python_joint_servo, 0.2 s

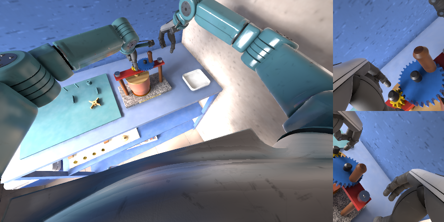R joints 77 29 -66 67 65 -63 9, 642 -175 260, 0 0 -100, 90 43 0, 44, tips 15 17 124, 24 76 125, 6 77 126. L joints 86 2 -92 60 48 -73 77, 619 11 220, 0 0 -100, -98 -20 0, 33, tips 15 -12 124, 15 -78 125, 6 -44 74. Torso joints 406. Base. Camera 101 -17 624, 46 -13 -88, -27 -96 0
right.servo_j([1.347, 0.509, -1.143, 1.177, 1.138, -1.091, 0.154])
right.gripper.move(0.044)
right.move_thumb(0.015, 0.017, 0.124)
right.move_index(0.024, 0.076, 0.125)
right.move_middle(0.006, 0.077, 0.126)
left.servo_j([1.496, 0.040, -1.599, 1.044, 0.838, -1.278, 1.340])
left.gripper.move(0.033)
left.move_thumb(0.015, -0.012, 0.124)
left.move_index(0.015, -0.078, 0.125)
left.move_middle(0.006, -0.044, 0.074)
torso.move(0.406)
base.move(0.000, 0.000, 0.000)

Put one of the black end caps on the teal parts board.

right.move_index(0.024, 0.077, 0.125)
right.move_middle(0.006, 0.076, 0.125)
left.gripper.move(0.028)
left.move_thumb(0.015, -0.016, 0.124)
left.move_index(0.015, -0.073, 0.125)
left.move_middle(0.007, -0.043, 0.074)
